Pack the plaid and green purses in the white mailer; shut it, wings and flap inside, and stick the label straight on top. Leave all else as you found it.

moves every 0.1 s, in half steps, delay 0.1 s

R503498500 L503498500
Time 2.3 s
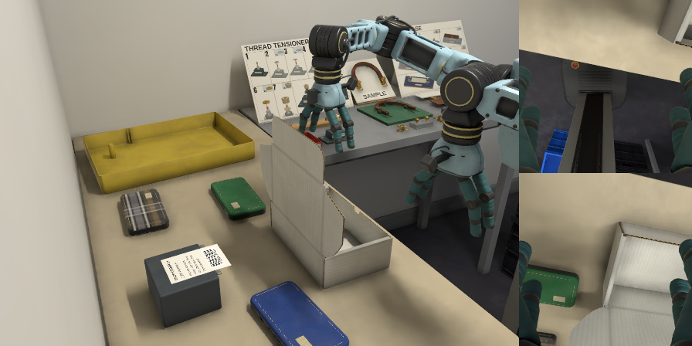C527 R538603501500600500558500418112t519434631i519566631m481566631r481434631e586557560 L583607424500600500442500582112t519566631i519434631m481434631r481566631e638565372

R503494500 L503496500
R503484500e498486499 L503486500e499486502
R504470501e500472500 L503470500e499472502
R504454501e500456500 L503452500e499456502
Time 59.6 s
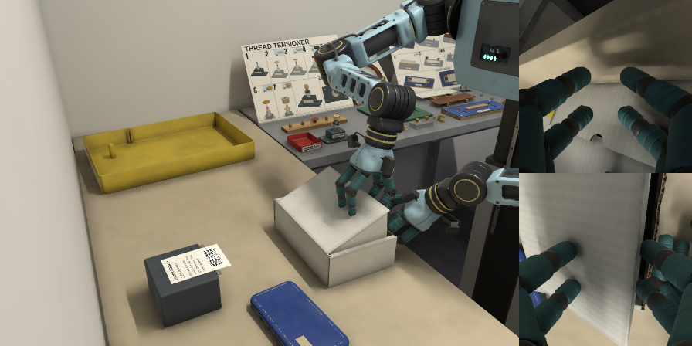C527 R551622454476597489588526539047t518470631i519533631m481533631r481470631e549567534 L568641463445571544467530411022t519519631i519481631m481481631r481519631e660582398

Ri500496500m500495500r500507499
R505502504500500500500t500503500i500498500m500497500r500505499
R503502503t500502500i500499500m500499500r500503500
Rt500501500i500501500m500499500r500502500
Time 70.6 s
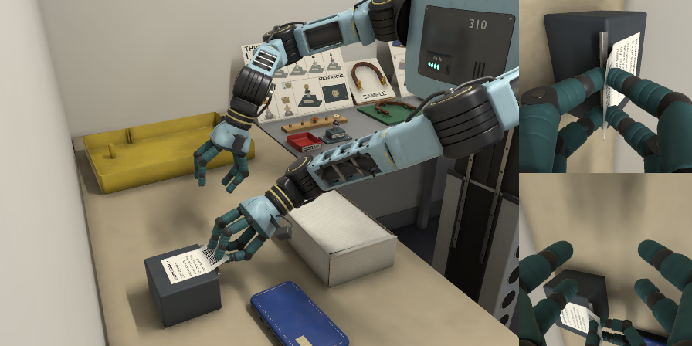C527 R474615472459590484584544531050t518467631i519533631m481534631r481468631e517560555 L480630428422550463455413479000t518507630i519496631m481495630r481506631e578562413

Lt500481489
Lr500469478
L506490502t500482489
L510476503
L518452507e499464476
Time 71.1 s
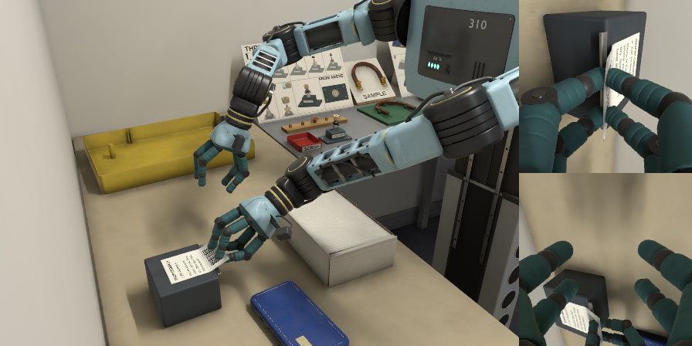C527 R474615472459590484584544531050t518467631i519533631m481534631r481468631e517560555 L480630428422550463455413479000t518506630i519496631m481495630r481506631e578562413

L525426510502500501500e498446465
L528410510
L530400511
L525412508
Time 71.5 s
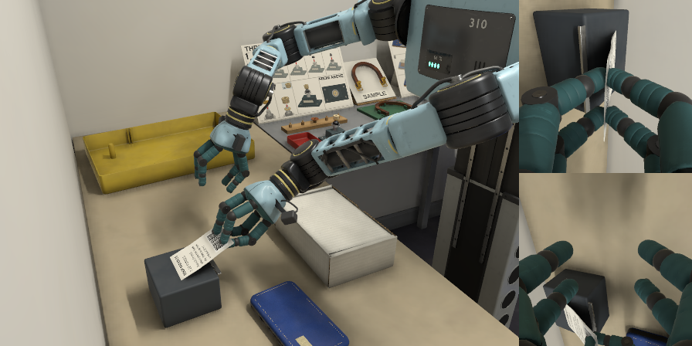C527 R475615473459590484584544531050t518467631i519533631m481534631r481468631e517560555 L483620429421550463455413479000t519506629i519496631m481495630r481506630e578555408

hold
L507470501
hold
L503494500
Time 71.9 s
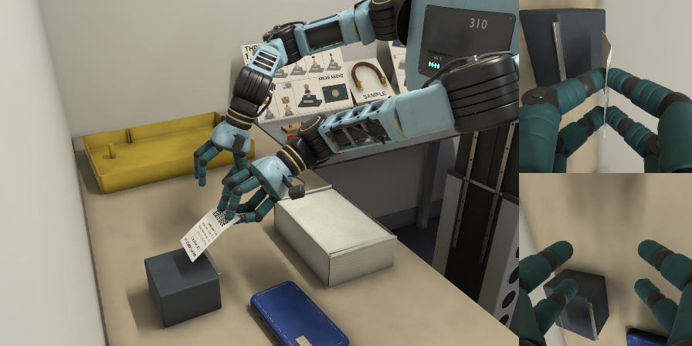C527 R475615473459590484584544531050t518467631i519533631m481534631r481468631e517560555 L485609430422550463455413478000t519506629i519496631m481495630r481506630e579548403

hold
hold
B494505497
B484513491
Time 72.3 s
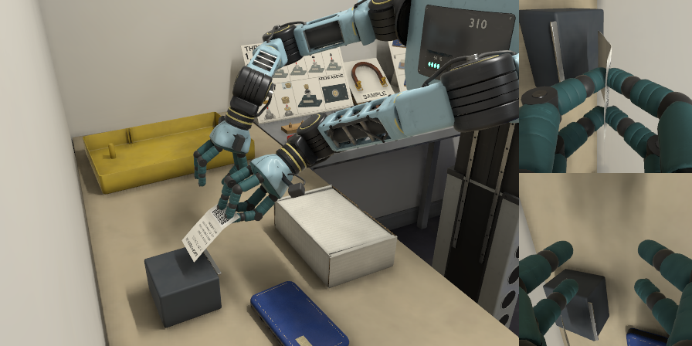C527 R474615473459590484584544531050t518467631i519533631m481534631r481468631e517560555 L485609431422550463455413478000t519506629i519496631m481495630r481506630e579548403

B474523485
B465531480
B458537477
B454540474
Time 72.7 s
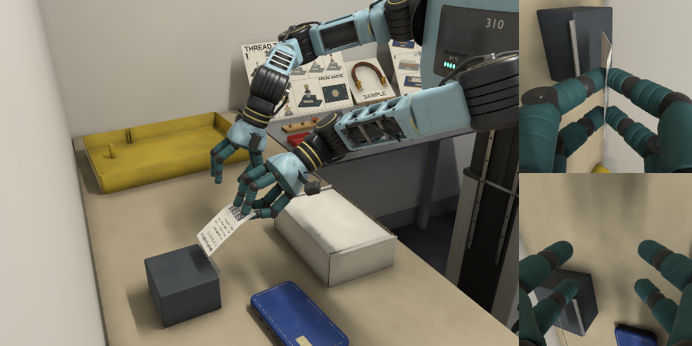C527 R489615477458590486586544527050t518467631i519533631m481534631r481468631e540560557 L498609434420550467454413481000t519506629i519496631m481495630r481506630e593547402

B454541474
B457539475
B463534479
B470526483
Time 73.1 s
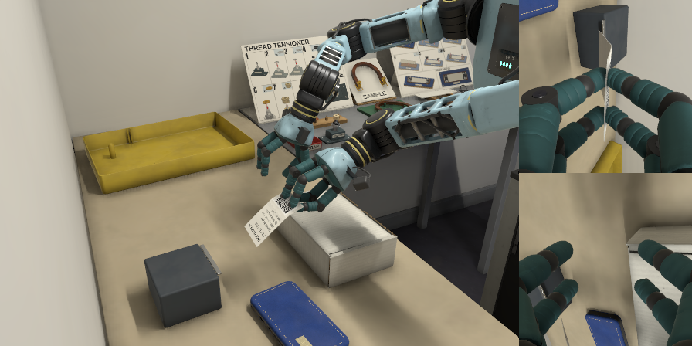C527 R511615481457590489587544521050t518467631i519533631m481534631r481468631e563560558 L517609438418550472453413484000t519506629i519496631m481495630r481506630e607548401

B480517488
B491508494
hold
hold
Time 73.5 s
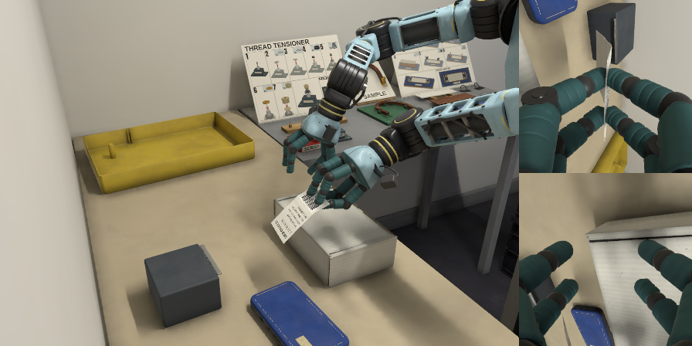C527 R523614483457590491588544518050t518467631i519533631m481534631r481468631e577560558 L528609440417550475453413485000t519506629i519496631m481495630r481506630e615548400

hold
hold
hold
L507496498500500500500
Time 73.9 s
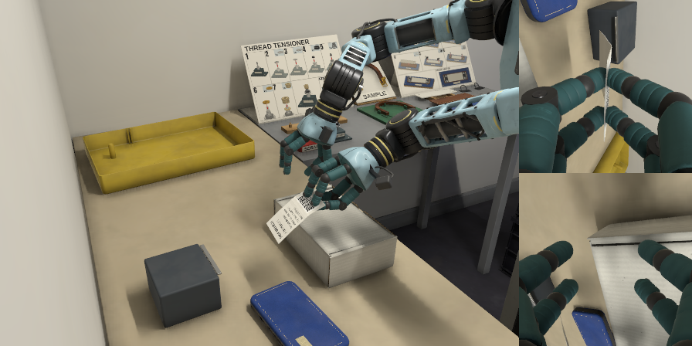C527 R522615483457590491588544518050t518467631i519533631m481534631r481468631e577560558 L526609440417550475452413486000t519506629i519496631m481495630r481506630e615548399

hold
hold
hold
hold
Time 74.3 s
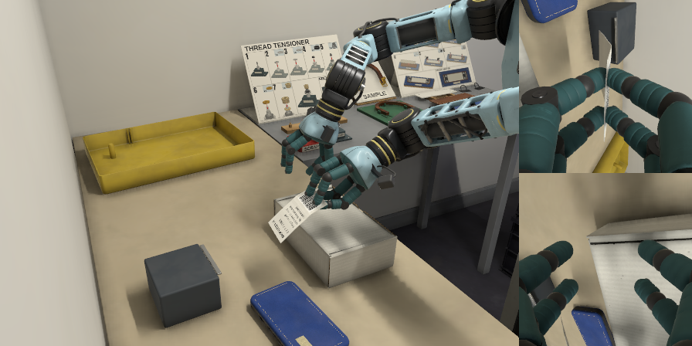C527 R522615483457590491588544518050t518467631i519533631m481534631r481468631e577560558 L527609440417550475452413486000t519506629i519496631m481495630r481506630e615548399

Lt500482490i499530478m499529479r499469477
hold
hold
R470498486500486500500 L522494526501496496500
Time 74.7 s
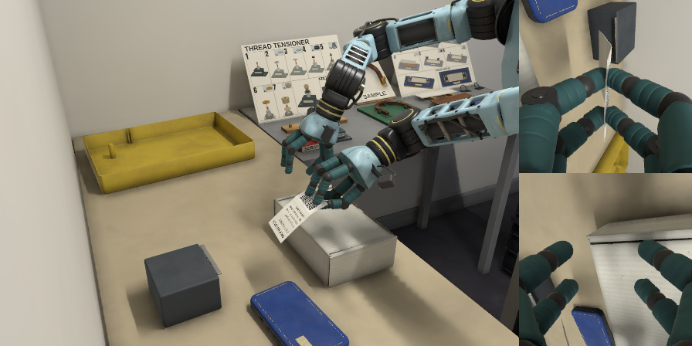C527 R522615483457590491588544518050t518467631i519533631m481534631r481468631e577560558 L527609440417550475452413486000t519506630i519496630m481495630r481506630e615548399

R442498473500472500500 L542488556504492493500
R430496465502466501500 L559484580503488490500
R436496471500468503500 L564484586503486490500
R458496478 L564484589505486488500
